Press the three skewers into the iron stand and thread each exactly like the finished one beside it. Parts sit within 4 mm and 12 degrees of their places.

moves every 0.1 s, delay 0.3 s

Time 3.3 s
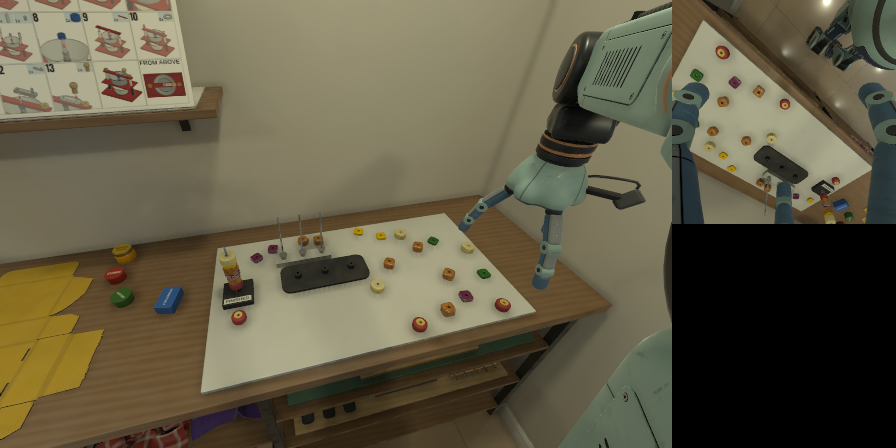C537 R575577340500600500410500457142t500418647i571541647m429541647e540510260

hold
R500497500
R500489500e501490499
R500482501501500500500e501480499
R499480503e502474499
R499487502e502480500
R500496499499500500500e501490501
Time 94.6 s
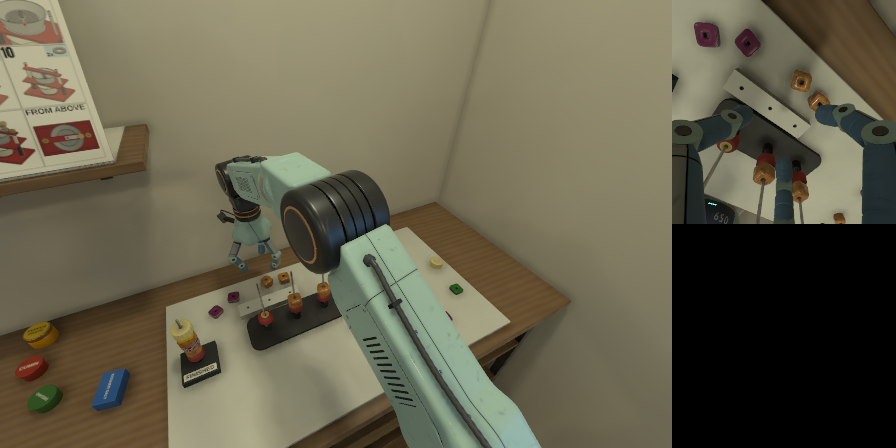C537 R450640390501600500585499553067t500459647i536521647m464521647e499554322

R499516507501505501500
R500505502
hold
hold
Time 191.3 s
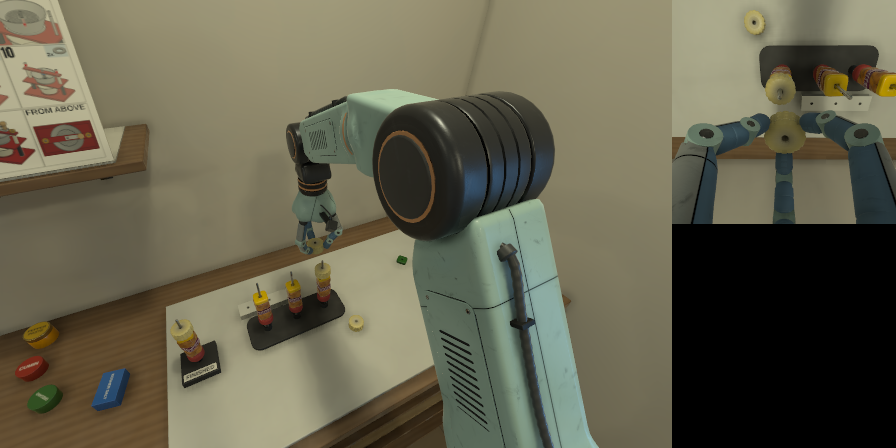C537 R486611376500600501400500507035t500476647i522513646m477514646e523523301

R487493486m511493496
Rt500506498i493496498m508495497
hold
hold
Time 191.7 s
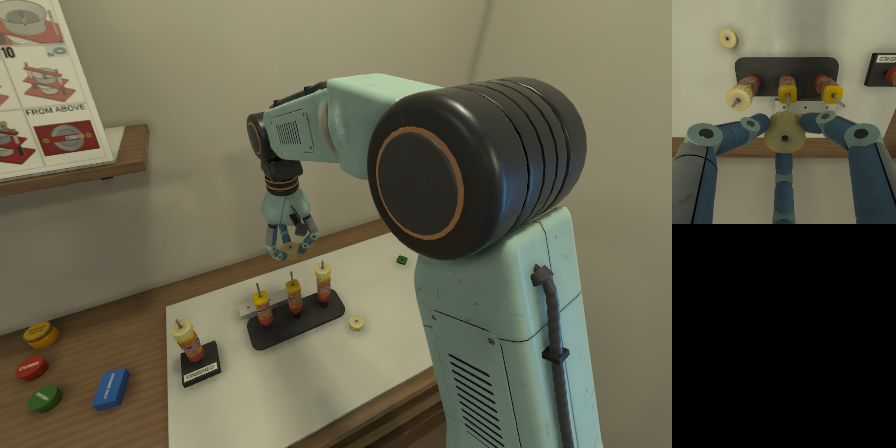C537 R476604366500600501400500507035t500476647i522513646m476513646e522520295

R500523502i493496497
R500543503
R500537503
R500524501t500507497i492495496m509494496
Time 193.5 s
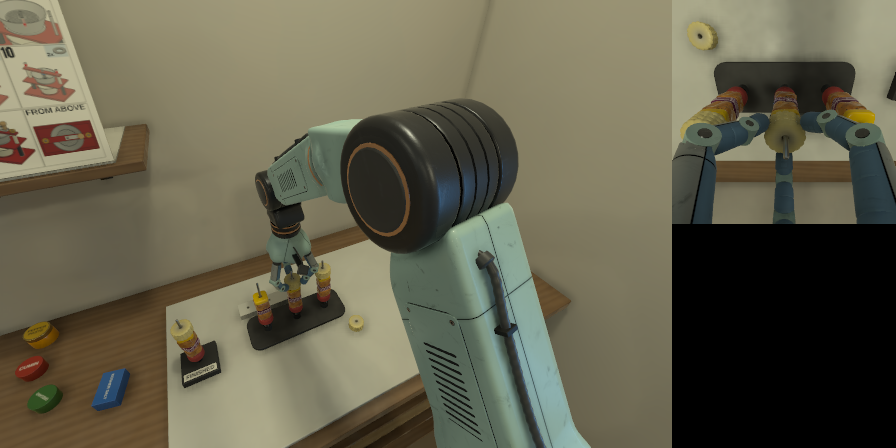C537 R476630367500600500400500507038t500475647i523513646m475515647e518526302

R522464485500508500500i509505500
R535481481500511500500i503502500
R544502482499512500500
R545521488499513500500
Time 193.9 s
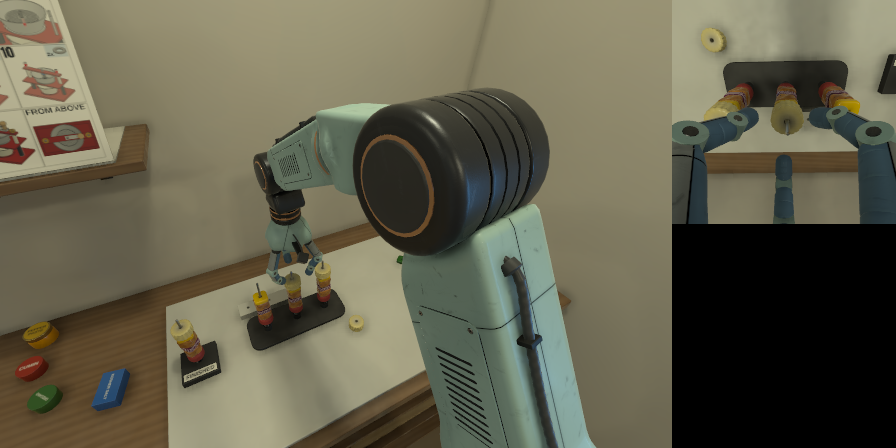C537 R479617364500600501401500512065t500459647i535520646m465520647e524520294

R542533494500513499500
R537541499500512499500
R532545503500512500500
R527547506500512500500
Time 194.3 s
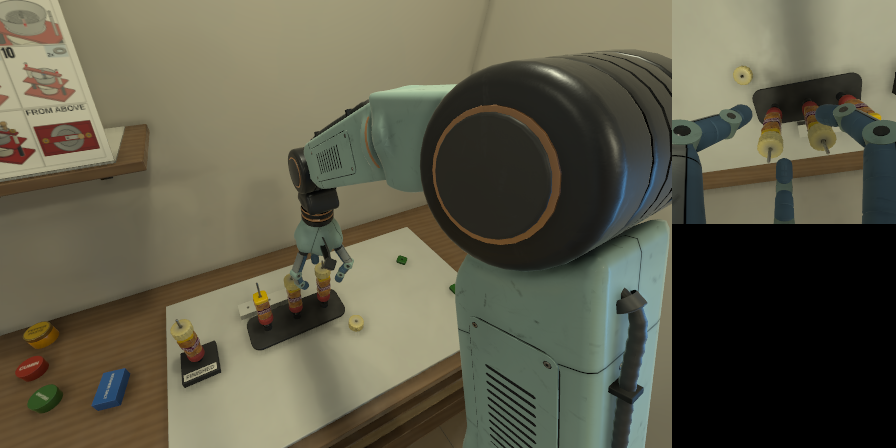C537 R497620358499600500405499530068t500458647i536521646m464521647e531516288

R524547506500512499500
R518543505500511499500
R510534504500509500500
R505520502
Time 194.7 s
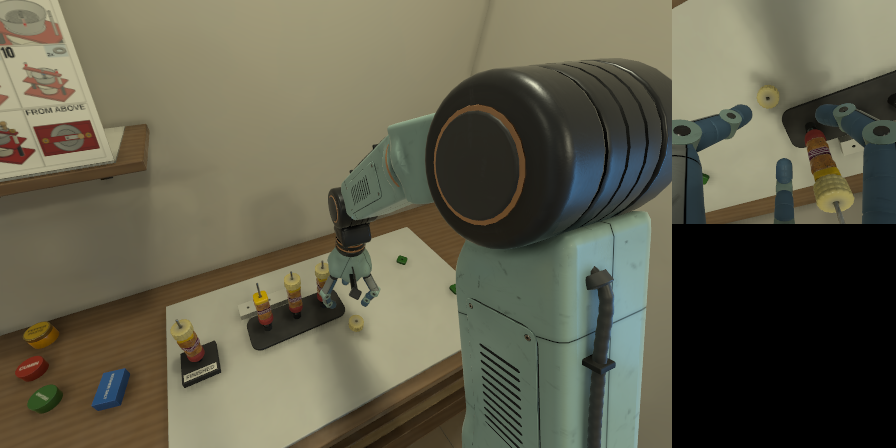C537 R511640359500600500412500547068t500458647i536521646m464521647e531520298

R501507501
hold
hold
R499515500t500505500i496498500m504497500
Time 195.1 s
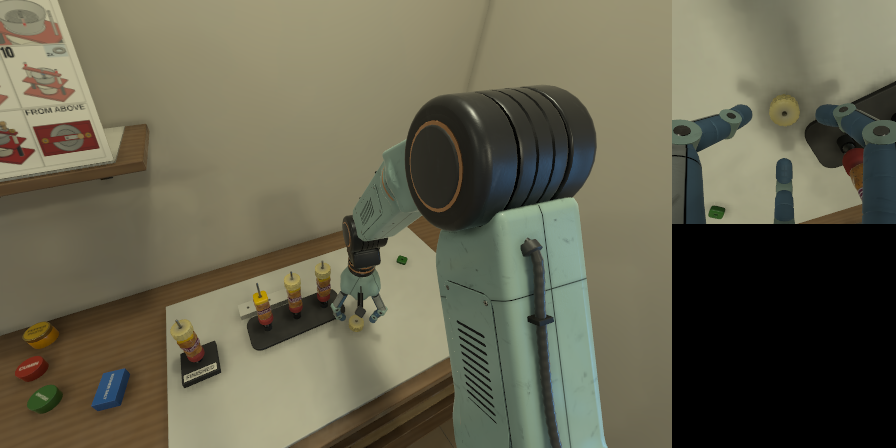C537 R515652360500600500417500556068t500458647i536521646m464521647e530524305

R499530501
R499528501t500505500i496498500m504497500
R500519500t500505500i496497500m505497500
R500510499t500505500i496497500m505497500
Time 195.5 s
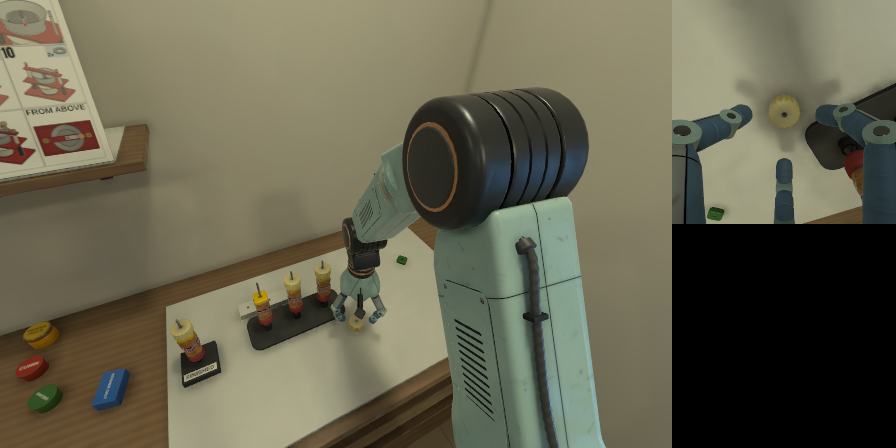C537 R515657360500600500417500556064t500460647i535520647m465520647e529527309

R500505500t500505500i496497500m505497500
Rt500505500i496498500m505497500
Rt500505500i496498500m505497500
Rt500505500i496498500m505497500
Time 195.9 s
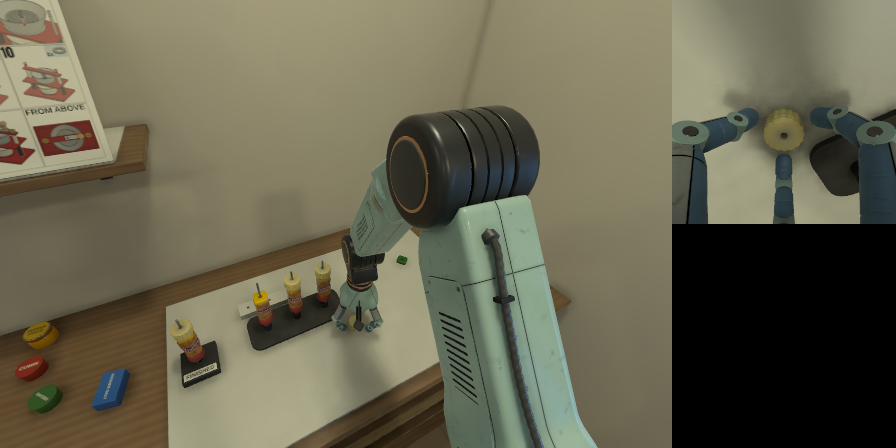C537 R515664360500600500417500556052t500467647i530517647m471517647e528530313

Rt500505500i496498500m505497500
Rt500505500i496498500m505497500
Rt500501500i496498500m501500500
Rt500499500i496498500
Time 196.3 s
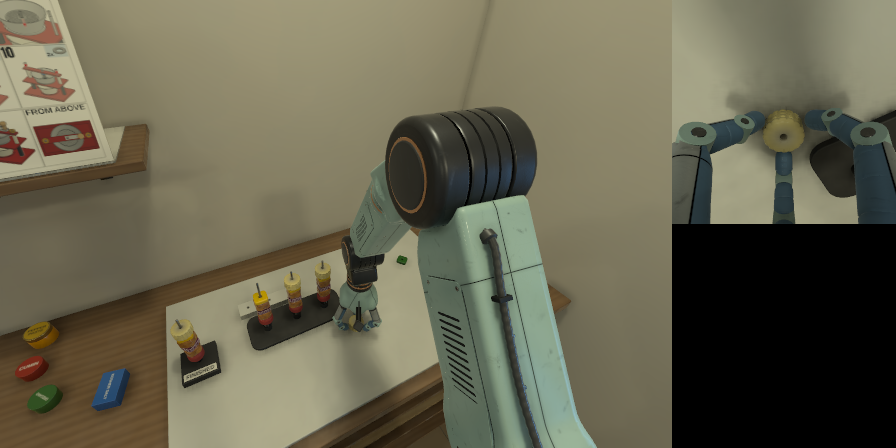C537 R515664361500600500417500556040t500472647i526515647m476514647e528530313

Rt500504499i496498499m505496498
Rt500508497i493496497m510494496
Rt500509497
R500498500
R499485499500499500500t500507498m509494496
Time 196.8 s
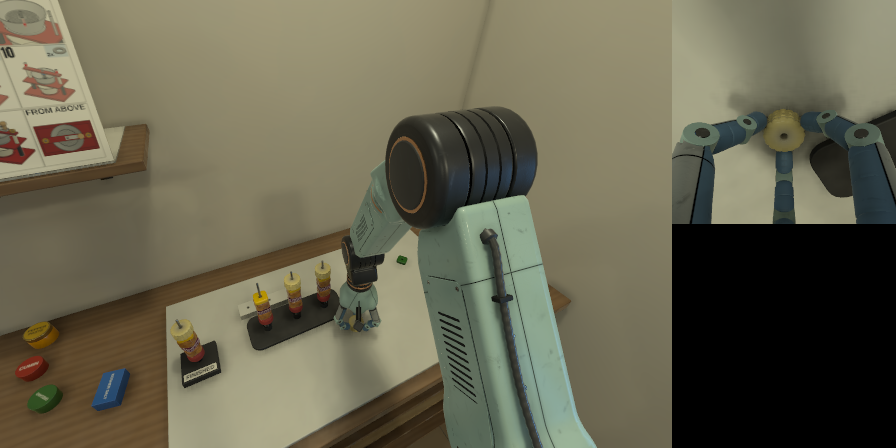C537 R515664360500600500417500556036t500474647i523513647m477513647e528530313

R497470498500497500500
R491459494500493500500
R483453491500491500500
R475453489500491500500i492495496
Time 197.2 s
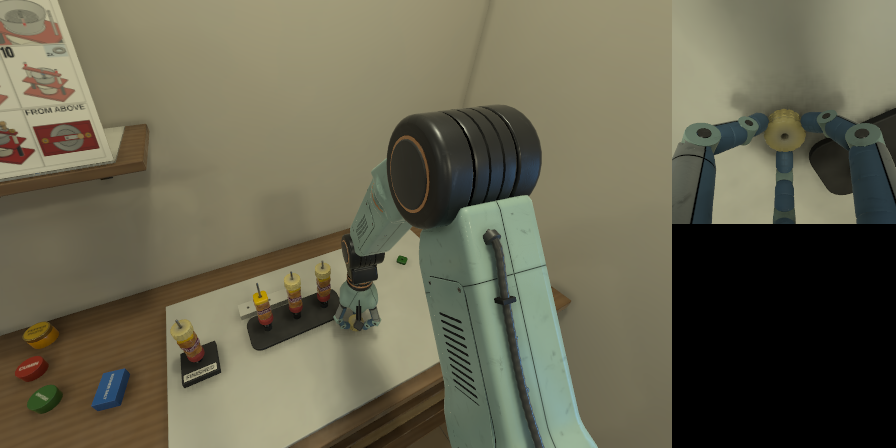C537 R514660360500600500416500555035t500475647i523513647m478513647e529526308

R469456488500490500500t500508497i491495496m510493496
R465461488500490500500t500509497i490494496
R462464491499491500500t500510496m512492495
R458465493499491500500
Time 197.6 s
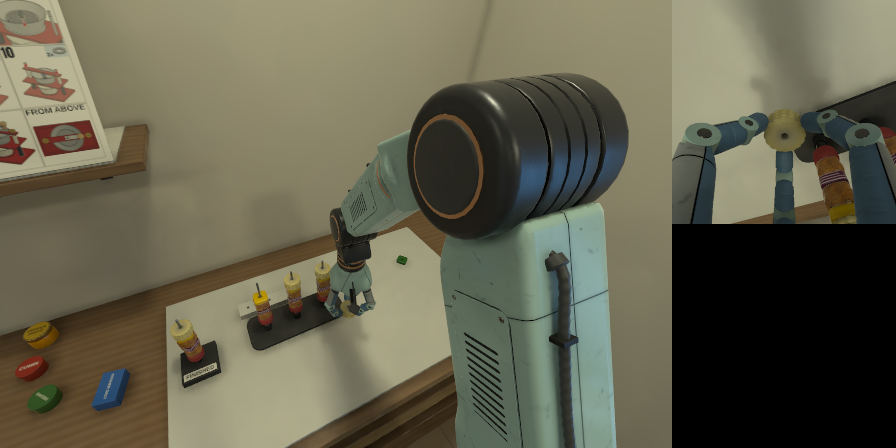C537 R506640356500600501410500543035t500475647i523513646m478513647e530518294

R457467495499490500500
R456469498500490500500
R455471502500490501500
R454472505499491501500
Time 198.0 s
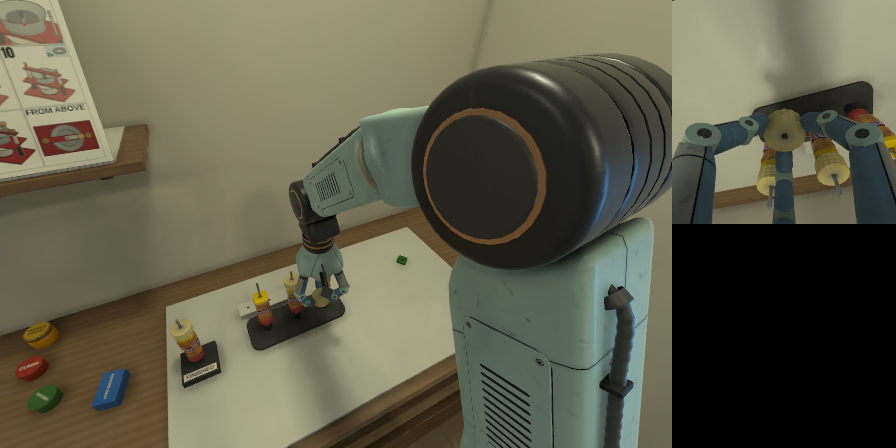C537 R488624353500600500405500530035t500475647i522513646m479513647e527517288

R455473508499491501500
R461478510500492500500
R469483510500493500500
R484491507
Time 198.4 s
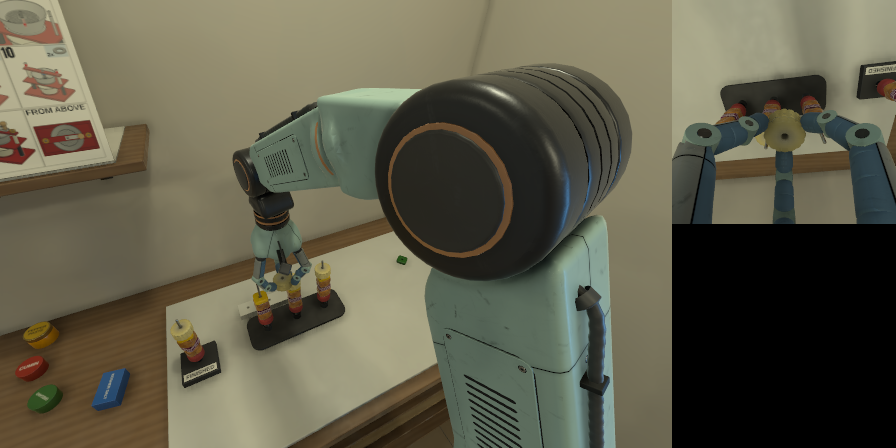C537 R468611354500600500401500516035t500475647i522513646m479513647e519520291

R495497503
Rt500508497i492495497m509493496
Rt500506498i494496498m508494497
R500504500
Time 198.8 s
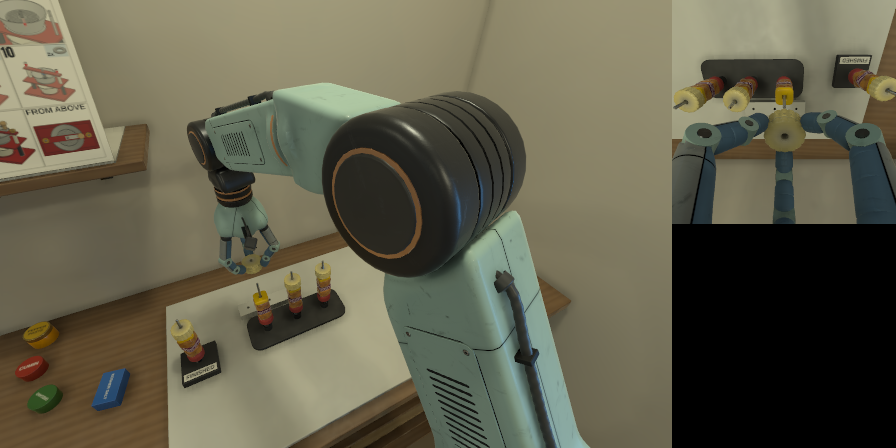C537 R457605357501600500400501508035t500475647i522513646m479513647e515523294

R500523501
R500541503i493495497
R499537503
R499525501t500508497i492495497m509493496
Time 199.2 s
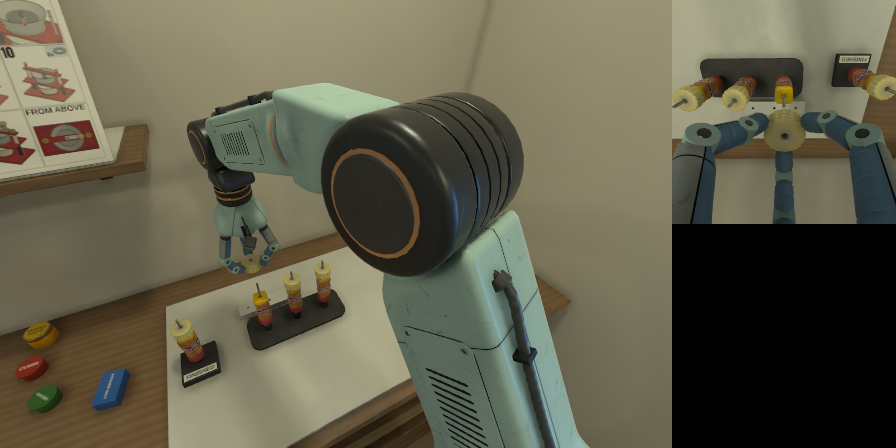C537 R457606358500600500400500508035t500475647i523513646m478513647e514524295

R500523499t500507497i493496497m508494496
R500525500m508494497
R500523500
R500516500t500507498
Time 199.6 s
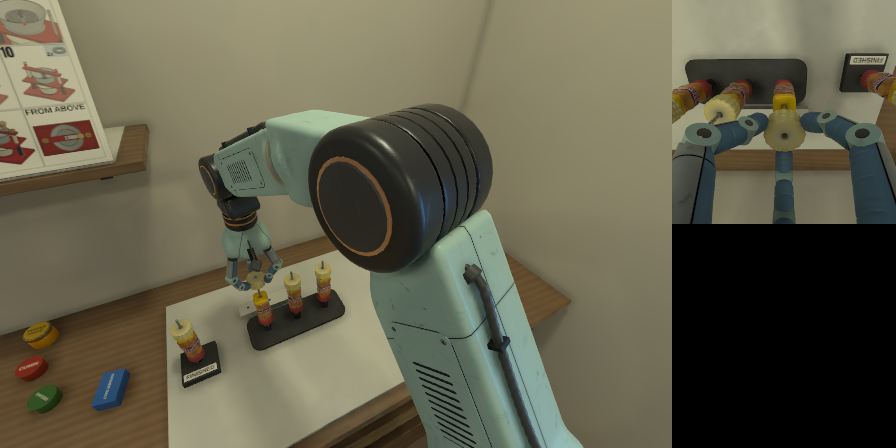C537 R457621358500600500400500508035t500475647i523513646m478512647e511526298

R500508500
R500503500
hold
hold
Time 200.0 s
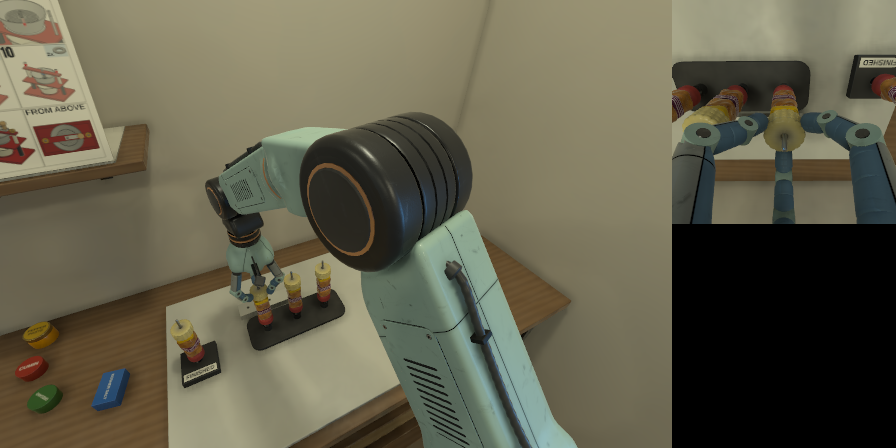C537 R457630358500600500400500508035t500475647i522513646m478512647e510528300

Rt500505498i496496498m506496497
R500501500t500502499i499499499m502499499
R500500500t500499500i501501500m499501500
R500497500t500497500i502502500m497502500
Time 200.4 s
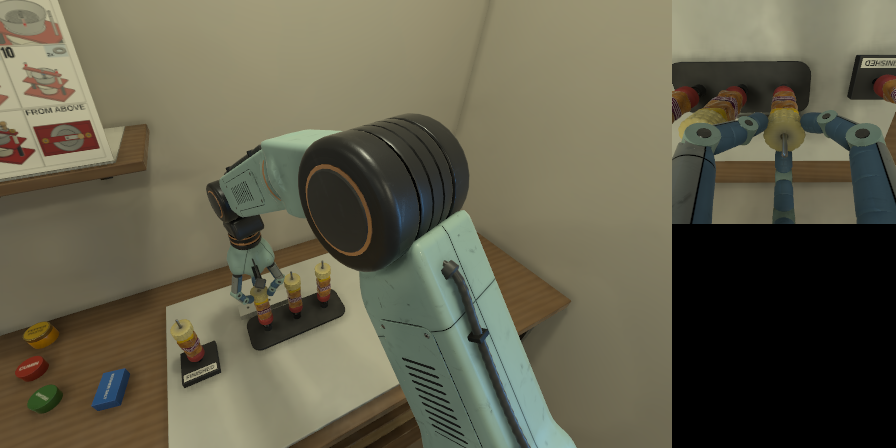C537 R457630358500600500400500508035t500475647i522513646m478512647e510528300

R500487500t500495500i504503500m495502500
R501476500t500492500i507504500m492504500
R507467500t500494500i504502500m494503500
R515464502t500497500m497502500
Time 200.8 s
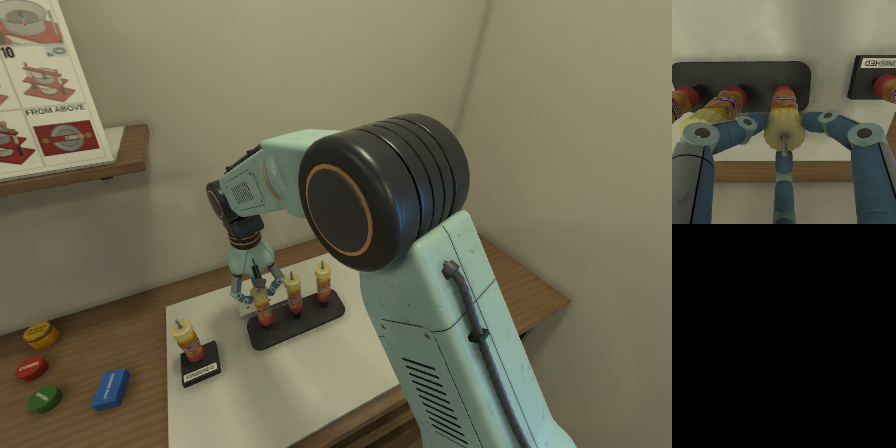C537 R457629358500600500400500508040t500472647i524514646m476514647e510528300

R527471505
R538479508500500500500
R542486509
R543489508
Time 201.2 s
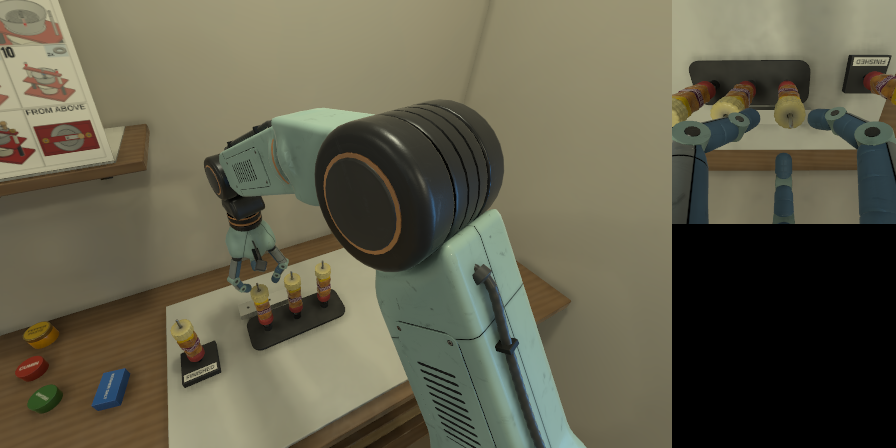C537 R462615359500600500400500508052t500466647i529517646m470517647e517523295

R542491508
R542492508
R538494507
R529495506
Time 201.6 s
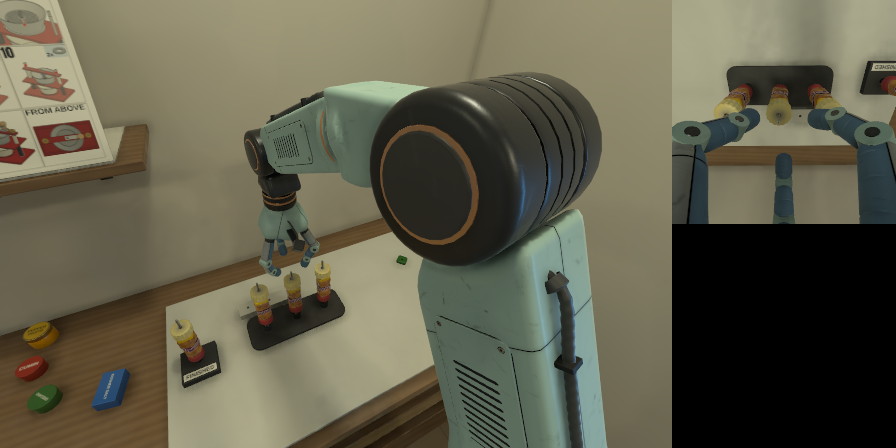C537 R480609362500600500400500508052t500466647i529517646m470517647e526518292

R516497503
hold
hold
hold
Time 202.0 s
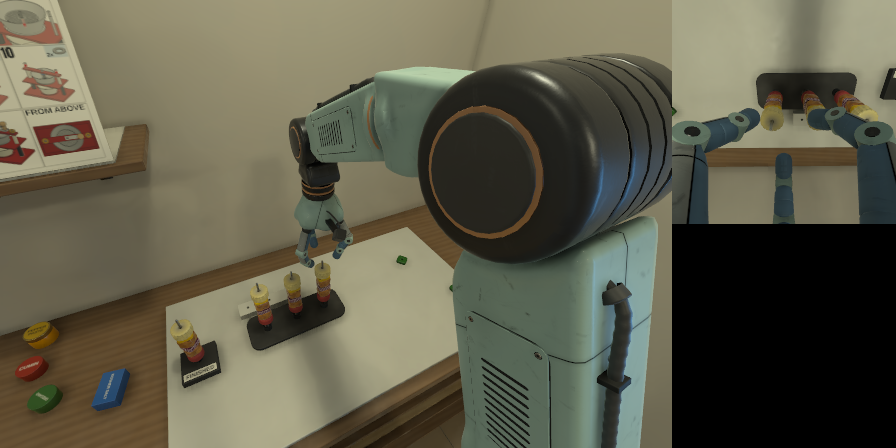C537 R495606365499600500400499508052t500466647i529517646m470517647e530516290

hold
hold
hold
hold
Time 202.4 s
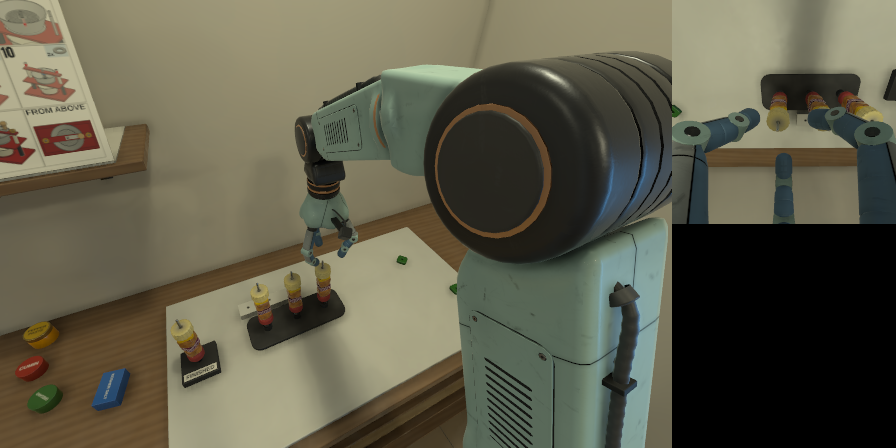C537 R495606365500600500400500508052t500466647i529517646m470517647e530516290

hold
hold
hold
hold
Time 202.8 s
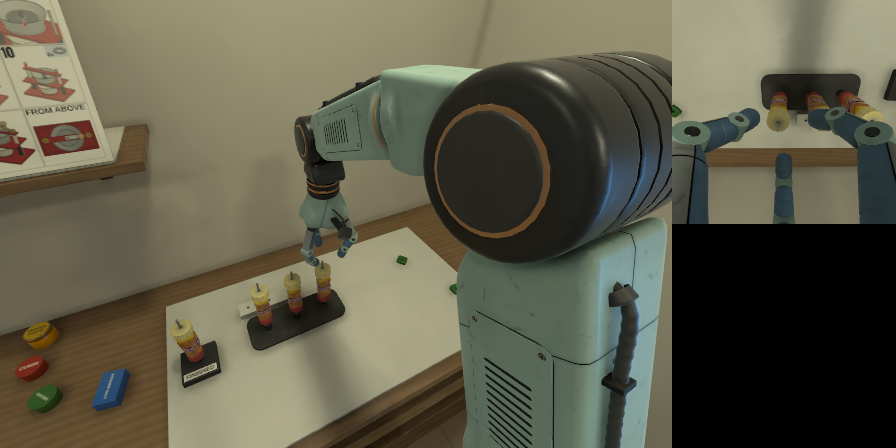C537 R495606365500600500400500508052t500466647i529517646m470517647e530517290

hold
hold
hold
hold
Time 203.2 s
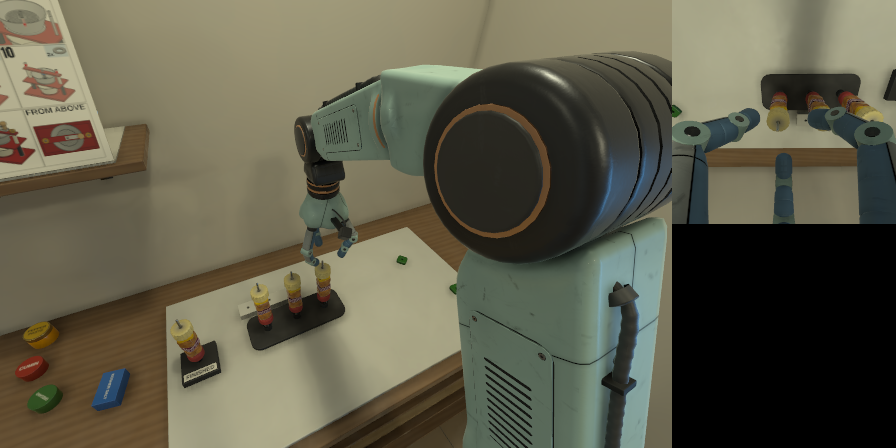C537 R495606365500600500400500508052t500466647i529517646m470517647e530517290

done
